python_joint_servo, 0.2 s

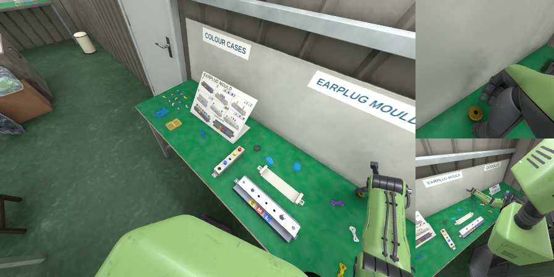R joints 21 37 68 -72 85, 536 -556 50, 26 0 -97, 3 -100 0, 40, tips 15 20 124, 24 74 125, 6 74 125, -10 40 66. Torso joints 746. Base. Camera 117 28 691, 54 23 -81, 39 -92 0
arm.servo_j([0.361, 0.643, 1.190, -1.248, 1.488])
arm.gripper.move(0.040)
arm.move_thumb(0.015, 0.020, 0.124)
arm.move_index(0.024, 0.074, 0.125)
arm.move_middle(0.006, 0.074, 0.125)
arm.move_ring(-0.010, 0.040, 0.066)
torso.move(0.746)
base.move(0.000, 0.000, 0.000)

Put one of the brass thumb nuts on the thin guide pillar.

arm.servo_j([0.382, 0.636, 1.143, -1.220, 1.451])
arm.move_index(0.024, 0.075, 0.125)
arm.move_ring(-0.010, 0.040, 0.067)
